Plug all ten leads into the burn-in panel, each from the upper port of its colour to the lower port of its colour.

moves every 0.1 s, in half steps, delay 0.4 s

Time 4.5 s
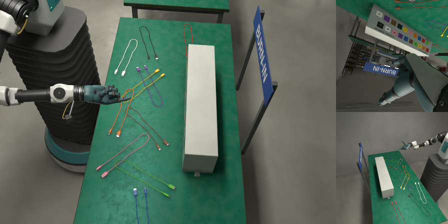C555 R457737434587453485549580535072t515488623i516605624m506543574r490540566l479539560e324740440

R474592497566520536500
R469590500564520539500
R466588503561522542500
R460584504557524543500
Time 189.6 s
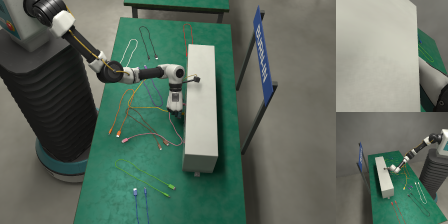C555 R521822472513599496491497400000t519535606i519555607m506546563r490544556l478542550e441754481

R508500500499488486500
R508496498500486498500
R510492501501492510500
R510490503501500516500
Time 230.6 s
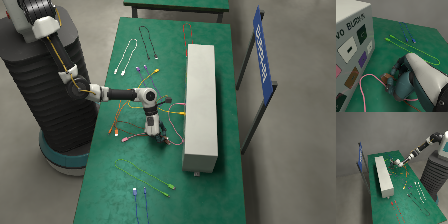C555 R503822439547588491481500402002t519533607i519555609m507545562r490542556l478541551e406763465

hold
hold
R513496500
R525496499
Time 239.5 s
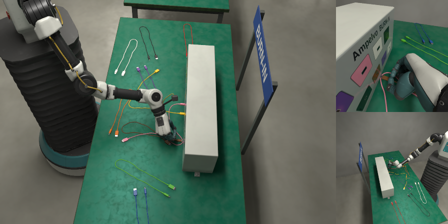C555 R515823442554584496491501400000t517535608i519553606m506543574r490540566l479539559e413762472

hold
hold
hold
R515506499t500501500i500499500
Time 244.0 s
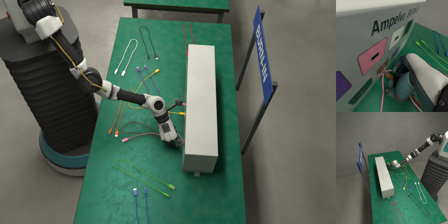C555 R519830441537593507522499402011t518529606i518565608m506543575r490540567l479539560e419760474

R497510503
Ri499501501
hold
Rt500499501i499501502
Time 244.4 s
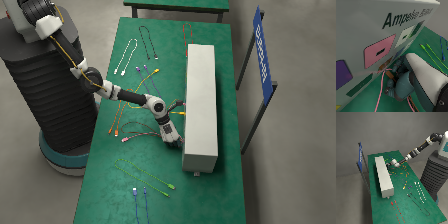C555 R519832441530595510533500405011t518528606i518565608m506543575r490540566l479539560e421759474

hold
R496506501t500501501i500500501m500500499l500500499
R499506503t500503499i500498499m500500497r500500498l500500498
Rt500504499r500500497l501500497
R499506503i500497500m500500497r500500497
Rm500500497r500500497l501501497
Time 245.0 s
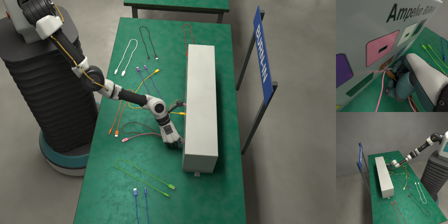C555 R519833440529595509533499406011t518529606i518565607m506543575r490540566l479539560e422759475

Rm500500497r500500497
Rt500502500i500498500m500500497l500500498
Rt500502500i500498500m500500497r500500497l500500498
Rm500500497l500500498
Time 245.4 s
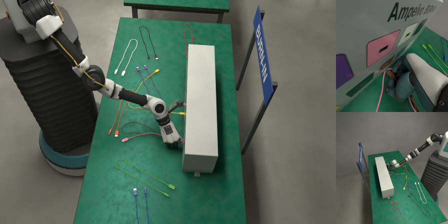C555 R519833440529595510533500406008t518531605i518564606m506543572r490540563l479539557e423758476

Rt500502500i500498500r500501498l500501498
Rm500501498
Ri500497500r500501499l500501499
Rr500501499
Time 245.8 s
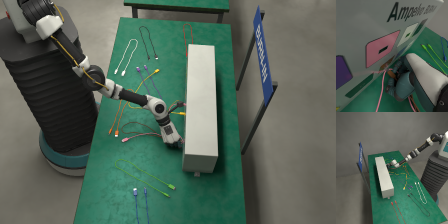C555 R519833440529595509533499406006t518533604i518563606m506543568r490540560l479540555e423758476

Rt500502500i501496500
R498502505t500506498i501493498r500501500
Rt501509497i502490497r500501499
Ri502490496m500500499l500501499
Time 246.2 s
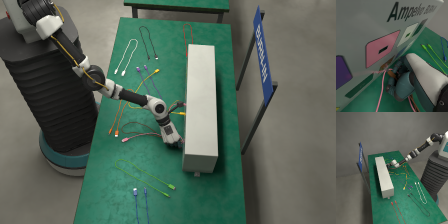C555 R519833440529595509533499406005t518534604i518563606m506544565r490541558l478541553e423758476

Rt501508497r500501498
Rm500501498
hold
Rt501508496i501490496
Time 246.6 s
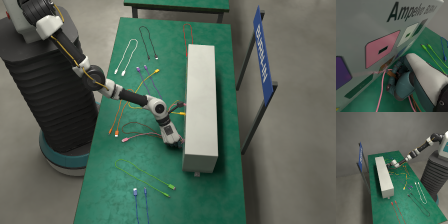C555 R519833440529595509533499406001t518536604i518561606m506544565r490542558l478541552e423758476

hold
hold
hold
hold
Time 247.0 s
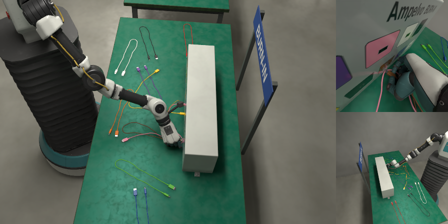C555 R519833440529595509533499406000t518537604i519560606m506545563r490543556l478542551e423758476

hold
Rt502514492i503485492
Rt503518489i504481489
hold
Ri504481489
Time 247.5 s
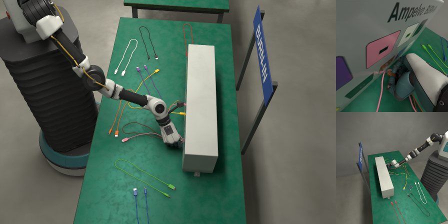C555 R519833440529595509533499406000t518537604i519560606m506545563r490543556l478542551e423758476

Rt502518490i504481489
hold
hold
Rt504522485i505477485
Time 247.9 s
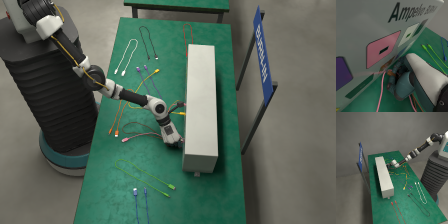C555 R520833440529595509533499406000t518538604i518559606m506545563r490543556l478542551e423758476

R496500506
R493490505t504522484i505476484
R491480505502502499500
R484472504500508500500t504523484
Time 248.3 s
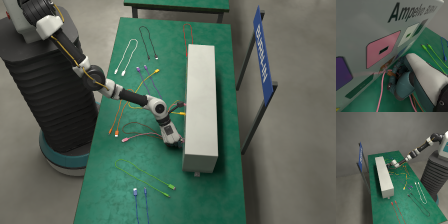C555 R519833440529595509533499406000t517539604i518559606m506545563r490543556l478542551e423758476

R482466504500516500500t503520487i504479486m500500499r499501499l500500499
R477464506500526500500t503516491i503482490m500500498r499501498l500501498
R476464509500532500500t503512494i502486493
R477470513501536502500t503511494i502487493
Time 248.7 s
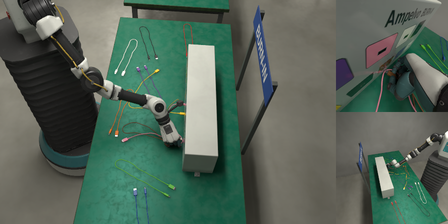C555 R519831441529595510532500405000t517539604i519559607m506545563r490543556l478542551e421759474

R482474515501534502500t504514492i502484491m500500501l501499501
R487480516501528502500t505517489i500482488r500500501
R489486511499520503500t505516490
R494490507498512501500t504512493i503486492
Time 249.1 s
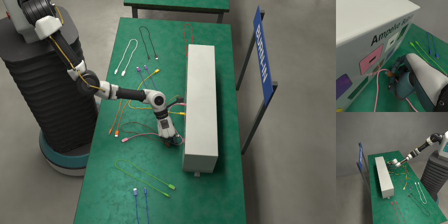C555 R514825442530595504514500401000t516539605i522559608m506545561r489543554l477543550e417760470

Rt503510495i503488494
R496496501500500500500
Ri501488493
hold
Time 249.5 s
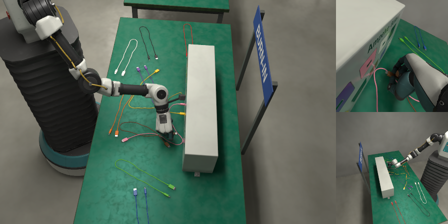C555 R512822444529596499497500400000t516539605i518559607m506545562r490543555l478542550e418760473

hold
hold
R506500500497508499500
R515502501495514498500
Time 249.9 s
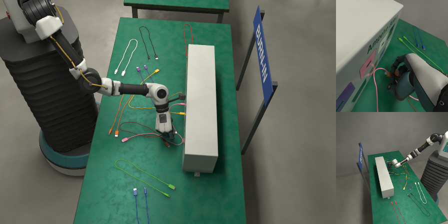C555 R512822444530596499495500400000t516538605i522559608m506545562r490543555l478542551e419760473

R523504504492518496500
R526504505492518496500
R525500504495514498500
R522498502
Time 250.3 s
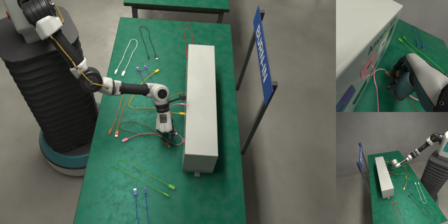C555 R513822443530595497492499400000t517537605i518559607m506545562r490543555l478542551e420760474

R513496501
hold
hold
hold
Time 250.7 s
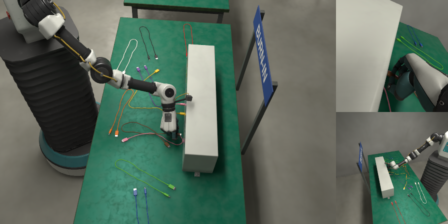C555 R518823443531595490481495402000t517537605i518559607m506545562r490543555l478542551e430756485

R496494501
hold
R494494500500496496500
R487494500502490493500
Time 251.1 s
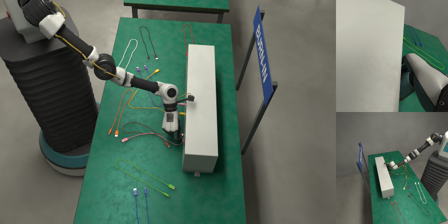C555 R520824444531595489481495402000t517537605i518559607m506545562r490543555l478542551e434753488

R480496499503484490500
R480494499504482488500
R482494498505484490500
R487496500504488492500t501511494
R493496503
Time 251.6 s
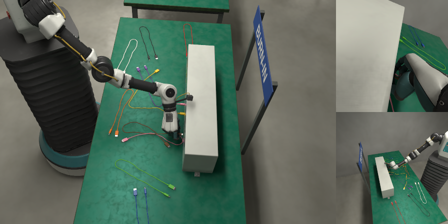C555 R519823444533594491484496401000t517537605i518559607m506545562r490543555l478542551e430756485

hold
hold
hold
R509498501499506498500
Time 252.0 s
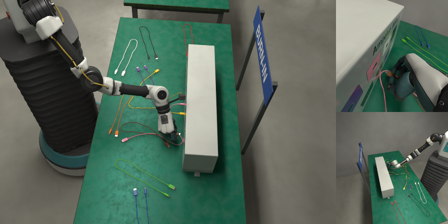C555 R516823444540592497494500400000t517537605i518559607m506545562r490543555l478542551e419761476

R518500502497510499500
R521500505497510499500
R517498504496508500500
R510496503497504499500
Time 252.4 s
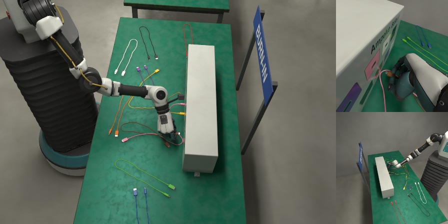C555 R516823444541591498495500400000t516538605i518559607m506545562r490543555l478542551e418761475

R505496502
R502494499
hold
Rt503512493i503487492m500500501
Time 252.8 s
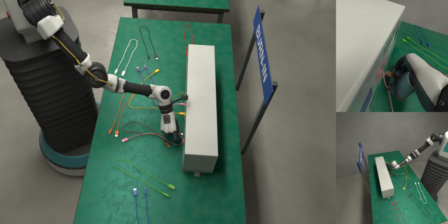C555 R520824444541591494489498401000t516538605i518559607m506545562r490543555l478542551e425759481

Rt503515491i503485490
Rt504518489i504482488
R501496502501500502500t505521486i505479485
R501494502500500506500t506523485i505478484
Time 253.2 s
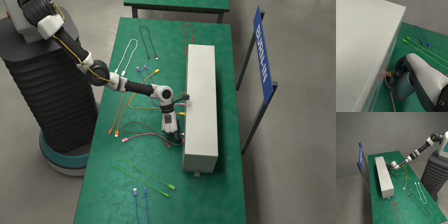C555 R521824444541591493488498401000t515538605i518559607m506545562r490543555l478542551e427758483

R499494503500500511500t505519488i504481487m500500499
R499492503500500517500t505515492i503484491m500500498r500501499l500501499
R499490503501500521500t505513493i503486492
R501490502501500519500t505515491i503484490
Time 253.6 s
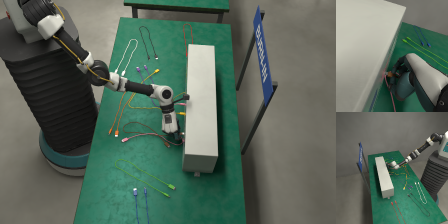C555 R521824444541591493488498401000t515538604i519558607m506545563r490543555l478542551e427758483

R501490502501500515500t506518489i504482488m500500501l501499501
Rt506521487i505480486r500499501
R500492504t507523485i505478483
Rt507524484i506477482
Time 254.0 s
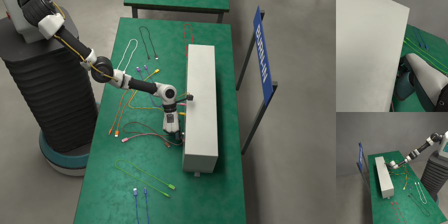C555 R521823444533594493488497401000t514538604i519558607m506545562r490544555l478542550e432754486

Rt507523484
hold
hold
R501492502499498503500
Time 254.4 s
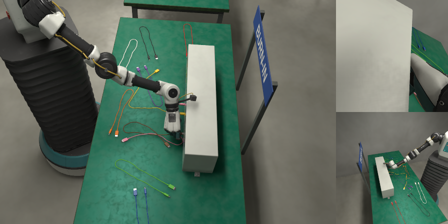C555 R521823444525597494489497401000t514539604i518558607m506545562r490543556l478542551e436751488

R501492502500496504500
R501492504500500500500
R501494504500504496500
R501496504500502489500
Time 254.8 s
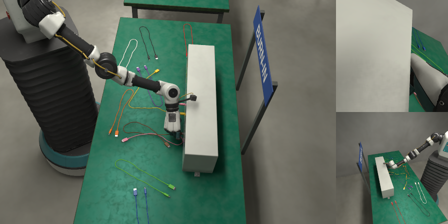C555 R521823444524597494489497401000t514539604i518558607m506546562r490543556l478542551e436752488

R501496504500496487500
R501496502499492492500
R503494501499492498500
R503492503500494506500
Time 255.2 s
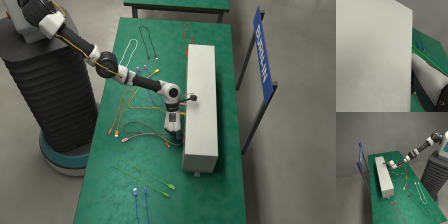C555 R521822444525597494488497401000t513539604i518558607m506546562r490543556l478542551e437751488

R503490503501498508500
R504492505500502504500
R502494506499504498500
hold
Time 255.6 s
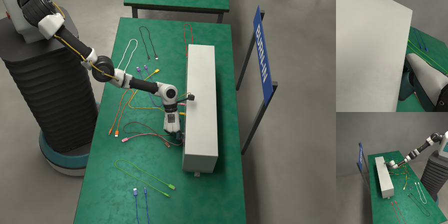C555 R521823443529596494492497400000t513539604i518558607m506546562r490543556l478542551e432754485

hold
R502494506
R503494507
R503494509
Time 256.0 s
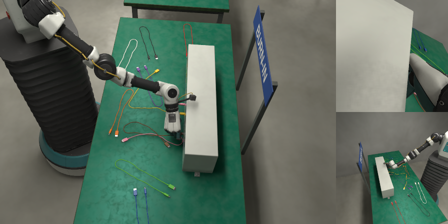C555 R521822443526596494491496400000t513539604i518558607m506546562r490543556l478542551e435752487

hold
hold
hold
Rt510522485
